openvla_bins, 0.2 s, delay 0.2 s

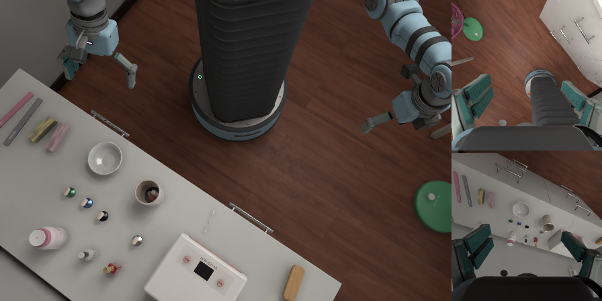R -275 -158 758, -15 56 81, 98 21 3, 120. L 383 -61 788, 0 26 97, -98 19 -5, 120. Camera 1007, 0 -26 -97

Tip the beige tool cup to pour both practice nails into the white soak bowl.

128 129 134 128 128 128 255 128 130 134 128 128 128 255
